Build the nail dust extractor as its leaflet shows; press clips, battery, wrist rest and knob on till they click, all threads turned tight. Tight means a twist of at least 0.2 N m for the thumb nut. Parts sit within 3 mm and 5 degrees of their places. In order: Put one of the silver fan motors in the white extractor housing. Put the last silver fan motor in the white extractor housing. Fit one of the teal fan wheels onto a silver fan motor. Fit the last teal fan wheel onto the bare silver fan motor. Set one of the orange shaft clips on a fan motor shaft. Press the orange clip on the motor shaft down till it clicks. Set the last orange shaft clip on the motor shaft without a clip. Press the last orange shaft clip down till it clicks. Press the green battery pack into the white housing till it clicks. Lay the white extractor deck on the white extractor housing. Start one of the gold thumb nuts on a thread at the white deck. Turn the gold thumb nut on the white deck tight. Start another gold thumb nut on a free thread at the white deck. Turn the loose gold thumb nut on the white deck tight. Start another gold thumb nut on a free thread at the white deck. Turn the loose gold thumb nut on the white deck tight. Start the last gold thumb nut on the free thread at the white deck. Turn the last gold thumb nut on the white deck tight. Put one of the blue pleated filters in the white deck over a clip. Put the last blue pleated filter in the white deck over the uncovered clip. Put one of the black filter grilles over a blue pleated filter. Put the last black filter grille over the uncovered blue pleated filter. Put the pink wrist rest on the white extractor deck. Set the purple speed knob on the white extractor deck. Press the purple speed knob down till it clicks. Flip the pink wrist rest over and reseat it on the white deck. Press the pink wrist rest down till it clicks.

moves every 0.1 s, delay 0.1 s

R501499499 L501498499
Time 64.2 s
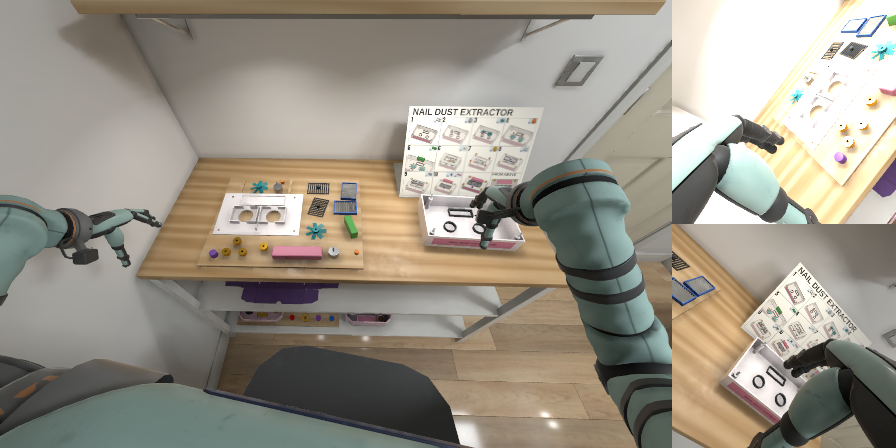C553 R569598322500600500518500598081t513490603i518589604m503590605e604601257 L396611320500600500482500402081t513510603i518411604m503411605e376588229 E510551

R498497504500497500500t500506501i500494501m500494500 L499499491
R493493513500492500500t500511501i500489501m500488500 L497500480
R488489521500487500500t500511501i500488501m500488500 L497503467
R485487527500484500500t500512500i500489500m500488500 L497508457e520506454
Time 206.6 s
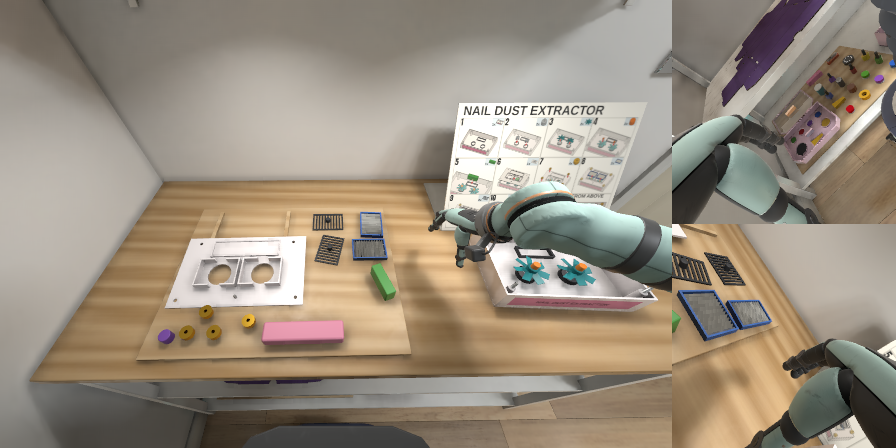C549 R553604326500600499471501596081t512491604i518587605m504588605e624560261 L416710222500600500500500400081t513510603i518411604m503411605e412600168 E500538

R447505497501498500500
R450506489501497501500
R460506479500498501500
R471505472500498500500
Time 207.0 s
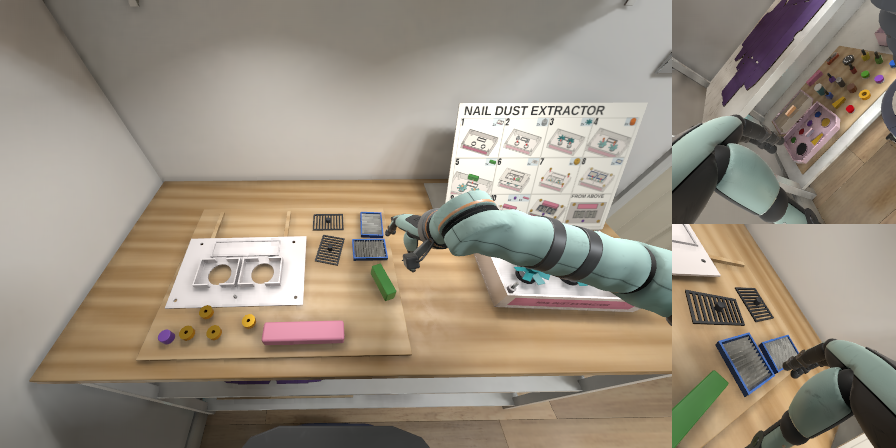C549 R531607324500600500468500595081t512491604i518587605m504588605e610570276 L416710222500600500500500400081t513510603i518411604m503411605e413600168 E500538

R483503472
R492501477500499501500
R497500487
hold
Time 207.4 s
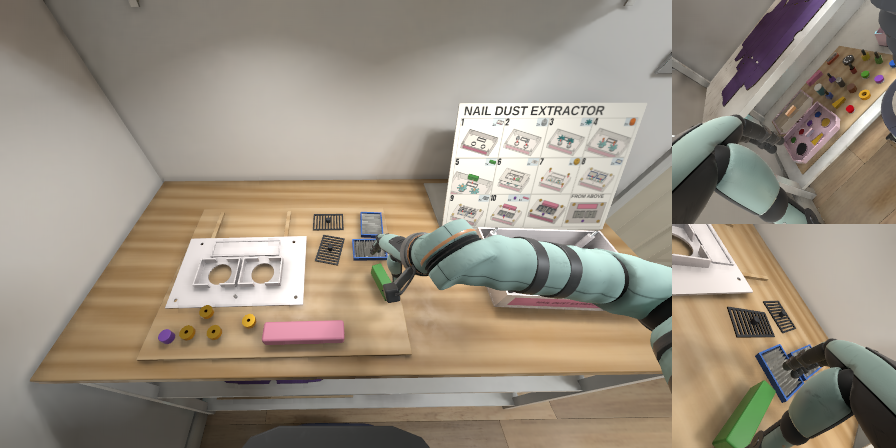C549 R524609314500600501466499594081t512491604i518587605m504588605e606573280 L416710222500600500500500400081t513510603i518411604m503411605e412600168 E500538

hold
R501499499
R501500499
R500503499
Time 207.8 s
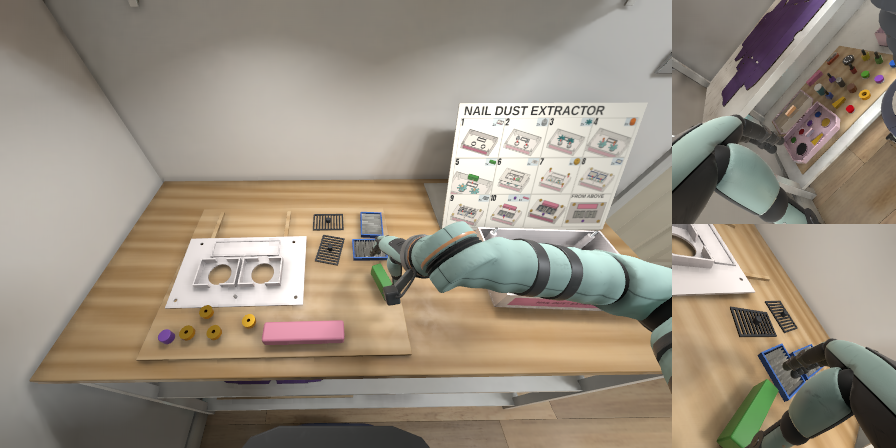C549 R524609313500600500466500594081t512491604i518587605m504588605e606574279 L416710222500600500500500400081t513510603i518411604m503411605e412600168 E500538

R500507499
R500510499
R500511500
R500510500
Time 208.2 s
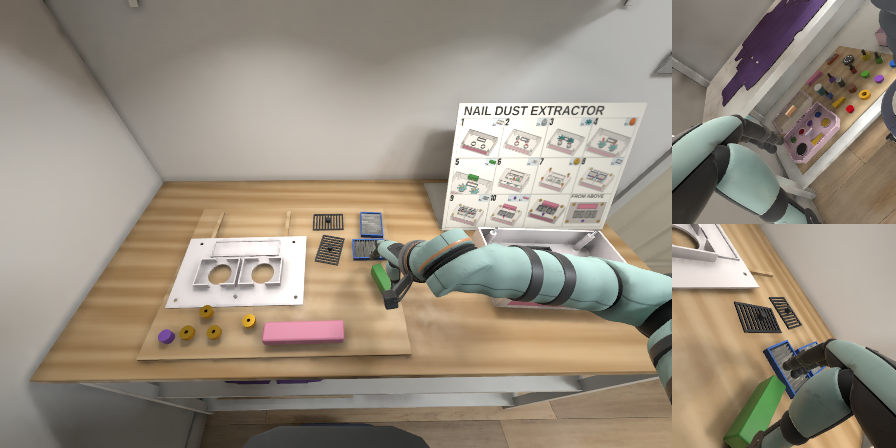C549 R524613313500600500466500594081t512491604i518587605m504588605e606576278 L416710222500600500500500400081t513510603i518411604m503411605e412600168 E500538

R500509499
R500507499
R500505499
hold
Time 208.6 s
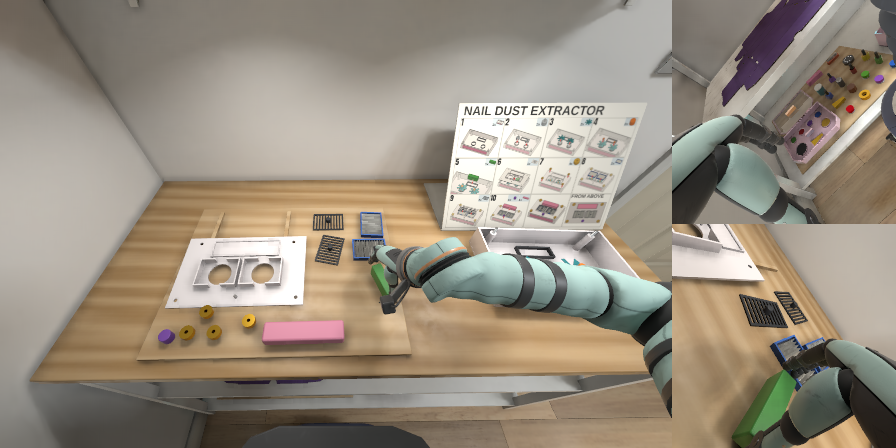C549 R524617313500600500466500594081t512491604i518587605m504588605e605579277 L416710222500600500500500400081t513510603i518411604m503411605e412600168 E500538

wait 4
R501499499
hold
hold
hold
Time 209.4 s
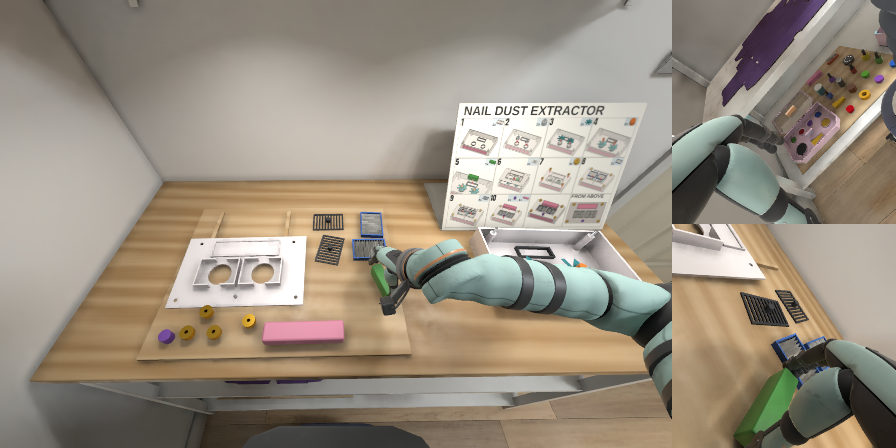C549 R524618313500600500466500594081t512491604i518587605m504588605e606579277 L416710222500600500500500400081t513510603i518411604m503411605e412600168 E500538

Rt500505500i500495500m500495500
hold
Rt500506500i500495500m500495500
Rt500506500i500495500m500495500
Rt500506500i500495500m500495500
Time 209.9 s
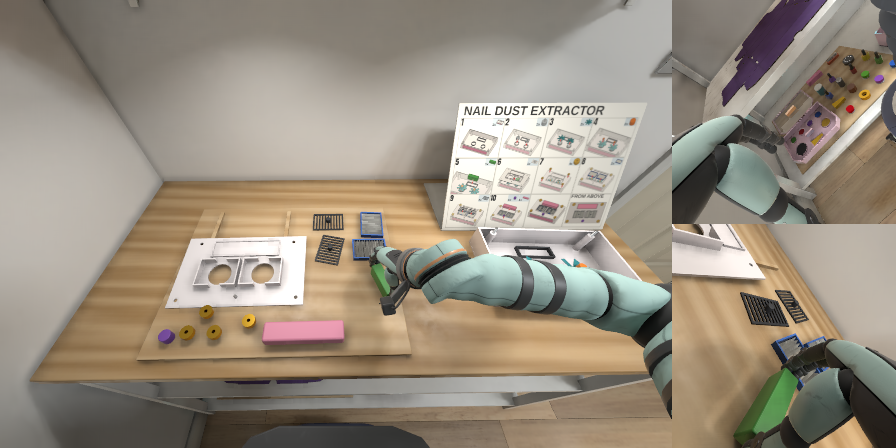C549 R524618313500600500466500594072t513497604i518581605m504583605e606579277 L416710222500600500500500400081t513510603i518411604m503411605e412600168 E500538

Rt500501500i500499500m500495500
Rt500506501i500497501m500499500
Rt500514501i500492501m500497500
Rt501523500i500487501m500495500
Rt501524499i500485500m500493500
R503494500m500492500
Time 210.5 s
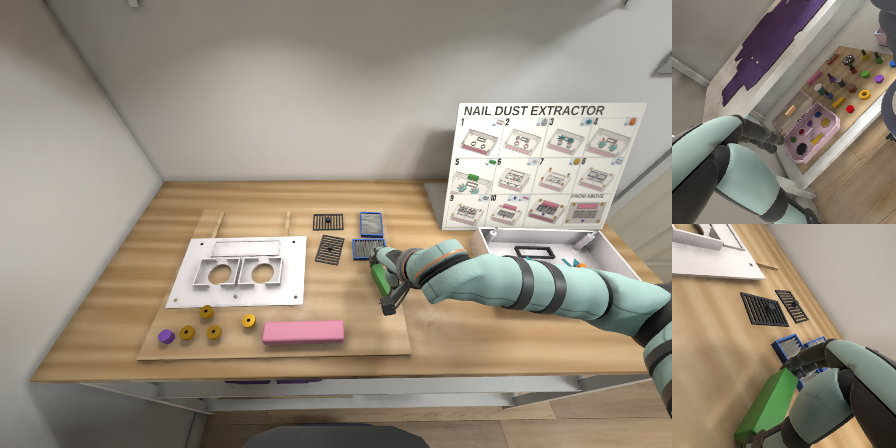C549 R524618313500600500466500594067t512500604i518579605m504580605e606579277 L416710222500600500500500400081t513510603i518411604m503411605e412600168 E500538

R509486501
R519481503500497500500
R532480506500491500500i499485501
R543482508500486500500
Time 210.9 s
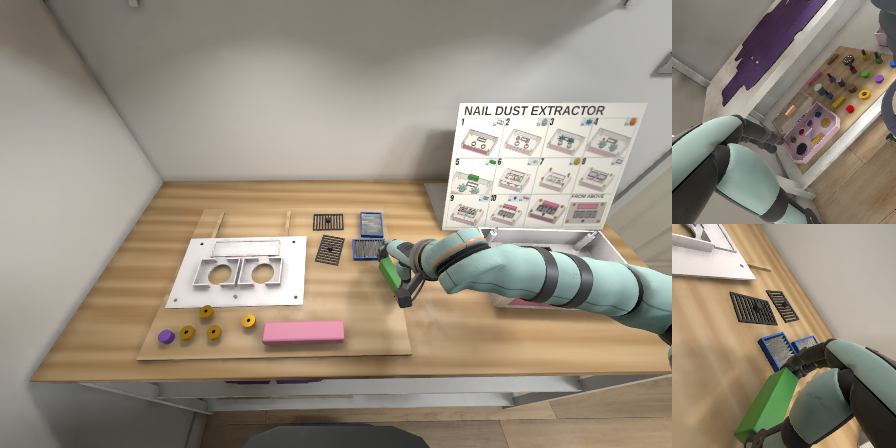C549 R530612314500600500462500593067t513501604i518579605m504580605e610575275 L416710222500600500500500400081t513510603i518411604m503411605e413600168 E500538

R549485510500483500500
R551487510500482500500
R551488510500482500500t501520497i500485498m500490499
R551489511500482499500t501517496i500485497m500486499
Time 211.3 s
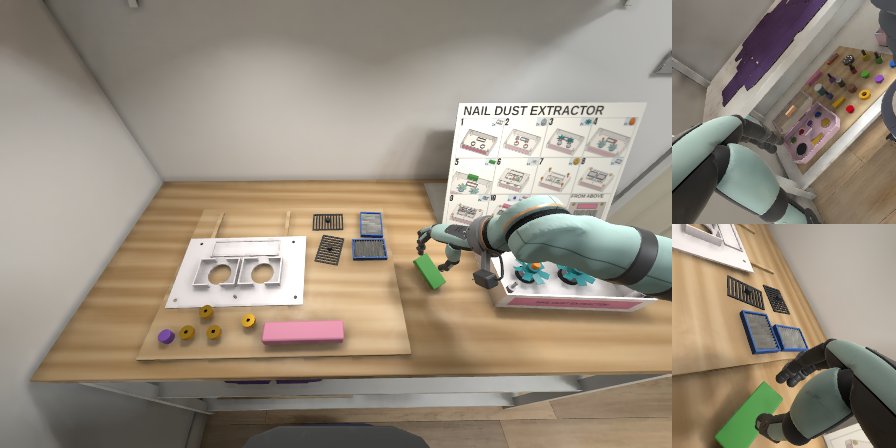C549 R551607319500600499440500580036t513520604i517566606m504573605e624560260 L416710222500600500500500400081t513510603i518411604m503411605e412600168 E500538

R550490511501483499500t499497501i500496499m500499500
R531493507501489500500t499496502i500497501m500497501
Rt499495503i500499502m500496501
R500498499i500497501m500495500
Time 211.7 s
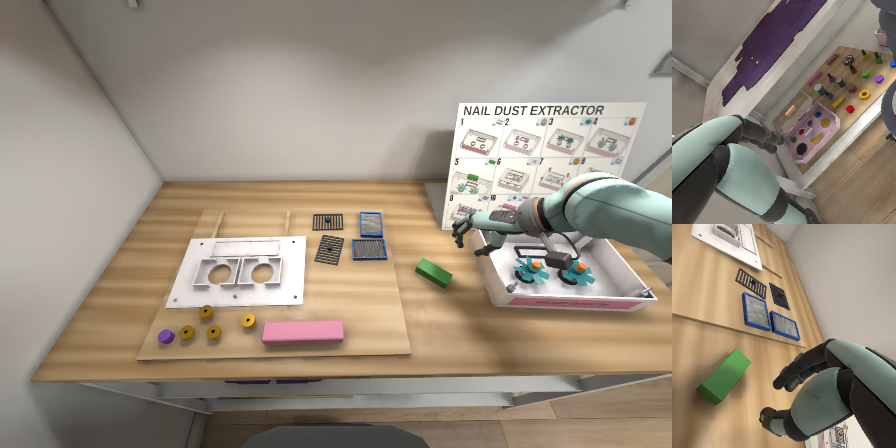C549 R568604323499600500426500567026t513523604i517558605m504566605e629551251 L416710222500600500500500400081t513510603i518411604m503411605e412600168 E500538

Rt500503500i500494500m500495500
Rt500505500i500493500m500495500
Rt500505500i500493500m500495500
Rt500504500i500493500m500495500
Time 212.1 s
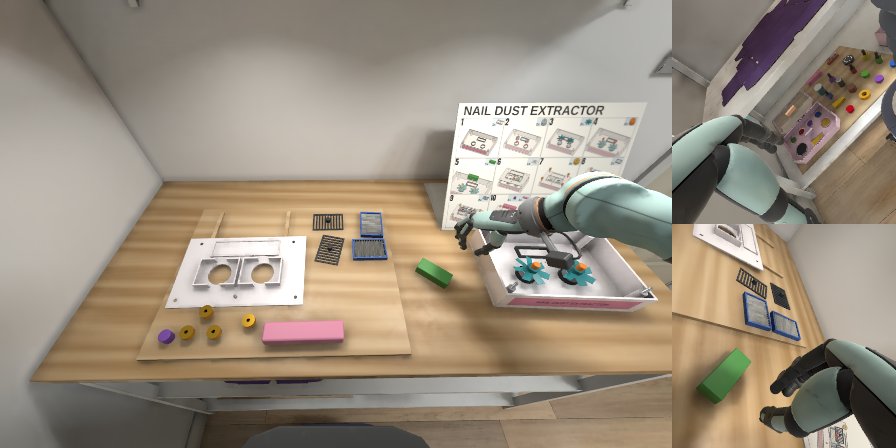C549 R568604323500600500426500567016t513526605i517551606m504559605e629551251 L416710222500600500500500400081t513510603i518411604m503411605e412600168 E500538

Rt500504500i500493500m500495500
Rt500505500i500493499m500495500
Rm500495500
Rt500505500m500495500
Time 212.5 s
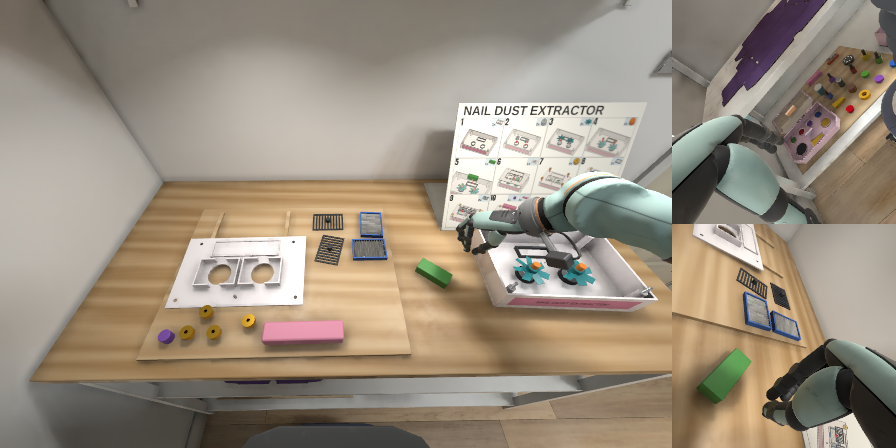C549 R568604323500600500426500567004t513531605i517543606m504553605e629551251 L416710222500600500500500400081t513510603i518411604m503411605e412600168 E500538

R498498501500500501500t500493500i500511500m500501500
R495497504499500501500t500487500i500519501m500508500
R492497508497499502500t500482500i500521500m500514500
R489499510494499504500t500481500i500520500m500517500
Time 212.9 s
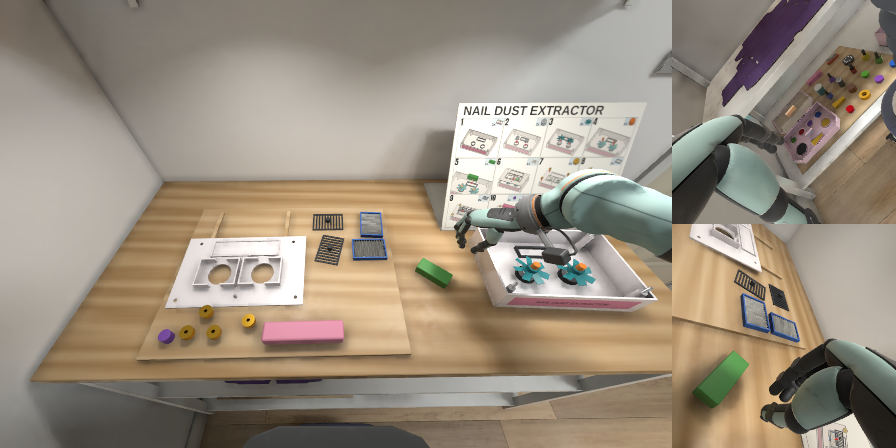C549 R566603324499600498425500567018t513525605i517554606m504556606e629551252 L416710222500600500500500400081t513510603i518411604m503411605e412600168 E500538

R488500512493499506500t500481499i500518499m500518499
R488501512493499506500t500481499i500518499m500518499
R488502512494499506500t500481499i500518499m500518500
R488501512494500506500t500485499m500514500
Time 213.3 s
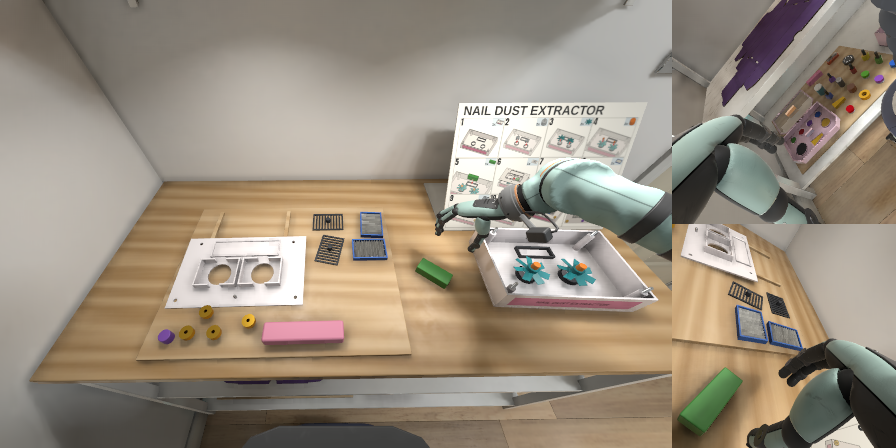C549 R561604329490599488424501565062t513502605i517578605m504577605e625557260 L416710222500600500500500400081t513510603i518411604m503411605e412600168 E500538

R488502511493500505500i500507499
R488502511493499505500
R488504509494499506500
R488506505494500506500
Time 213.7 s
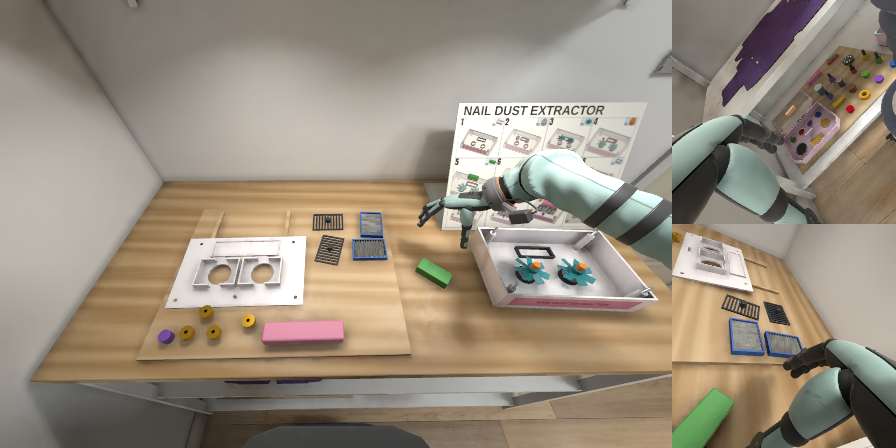C549 R556606334482596477423501564081t513491604i518587604m504588605e620562267 L416710222500600500500500400081t513510603i518411604m503411605e412600168 E500538

R492507498493499506500
R498506490493499506500
R503505485494500506500
R505505484494499506500
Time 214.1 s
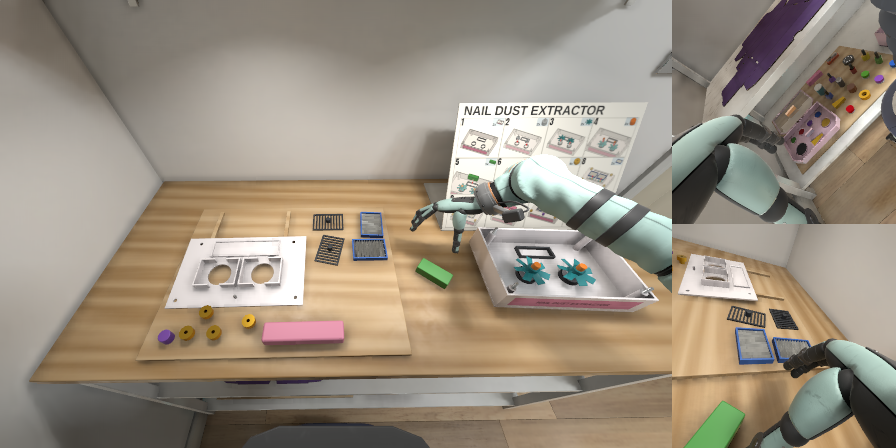C549 R553609332474591467423501564081t513491604i518588604m504588605e617566270 L416710222500600500500500400081t513510603i518411604m503411605e412600168 E500538

R506504485493499505500
R506503486493500505500
R505502488495500505500
R504501490496499504500
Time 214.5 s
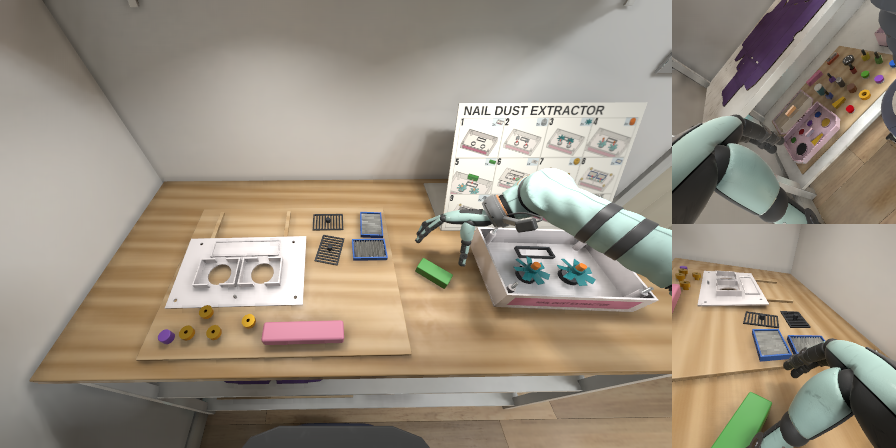C549 R556611326466585458422500563081t513491604i518588604m504588605e619568266 L416710222500600500500500400081t513510603i518411604m503411605e412600168 E500538

R503500493497499502500
R501499496
hold
hold
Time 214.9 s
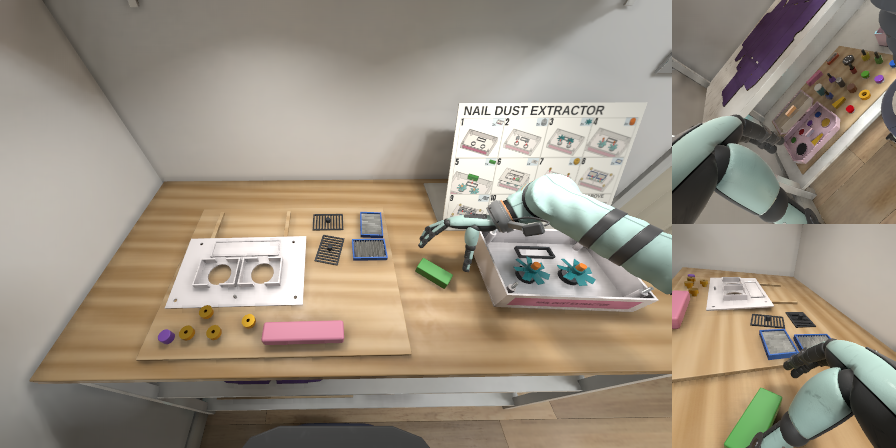C549 R556611324464582455422500562081t513491604i518588604m504588605e620569264 L416710222500600500500500400081t513510603i518411604m503411605e412600168 E500538

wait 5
R498504498
R497509496
R497513495
R497515495
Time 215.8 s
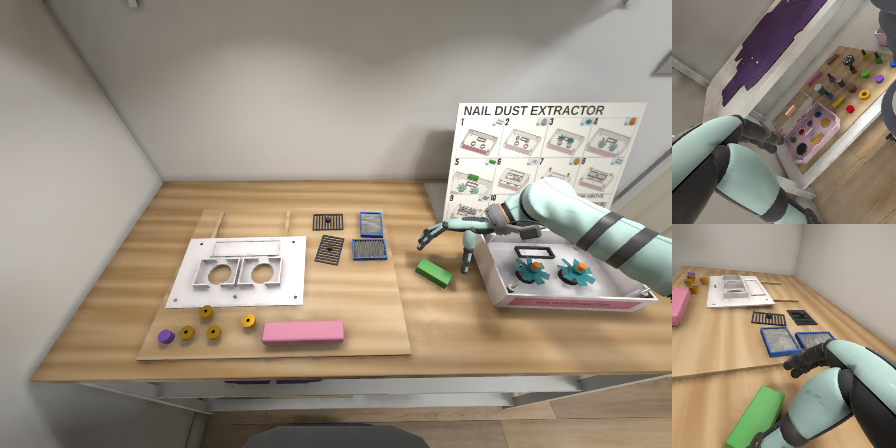C549 R556614323465582455422500562081t513491604i518588604m504588605e620570264 L416710222500600500500500400081t513510603i518411604m503411605e412600168 E500538

R497514496
R498512496500499500500
R498509496
R498506497
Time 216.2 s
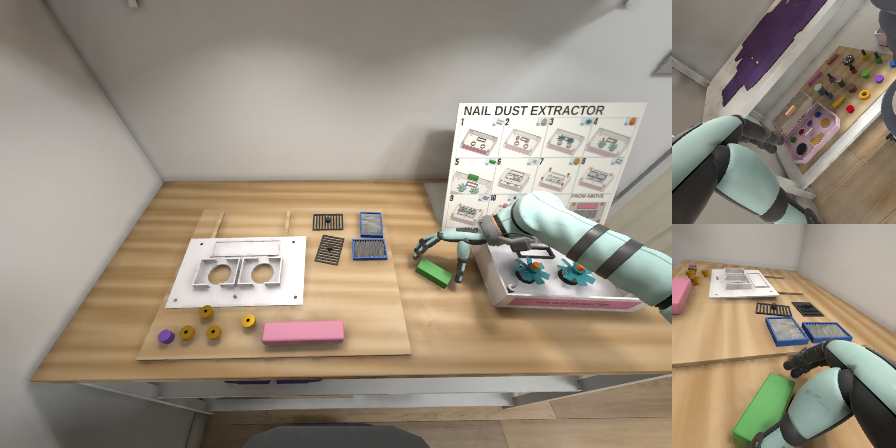C549 R555620322465582455421500562081t513491604i518588604m504588605e619573263 L416710222500600500500500400081t513510603i518411604m503411605e412600168 E500538

R499503498
hold
hold
hold
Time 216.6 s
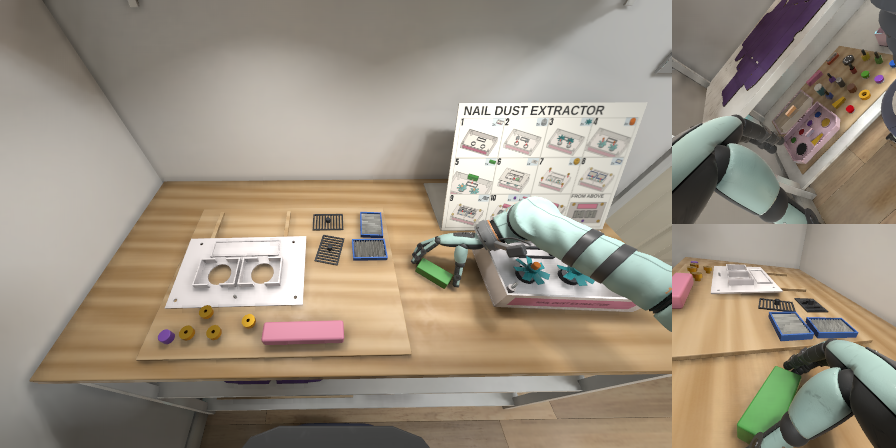C549 R554623321465582455421500562081t513491604i518588604m504588605e619575263 L416710222500600500500500400081t513510603i518411604m503411605e412600168 E500538

Rt500508501i500492501m500495500
hold
Rm500495500
Rt500504500i500495500m500495500
Rt500499500i501500500m500495500
Rm500495500
Ri500501500m500495500
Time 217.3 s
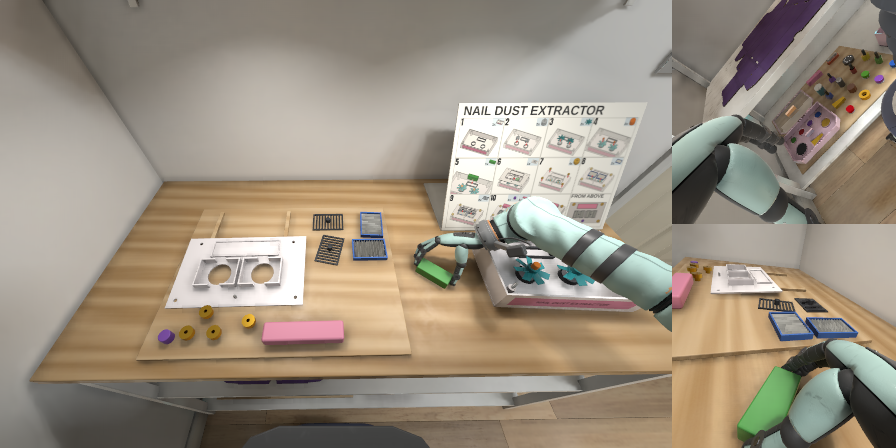C549 R554623321465582455421500562071t513497604i518580605m504580605e619575263 L416710222500600500500500400081t513510603i518411604m503411605e412600168 E500538

Rt500506501i500496501m500499500
Rt500517501i499489501m500497500
Rt501527500i499484500m500494500
Rt501527499i499483500m500491500
Ri500482500m500490500
R500497500
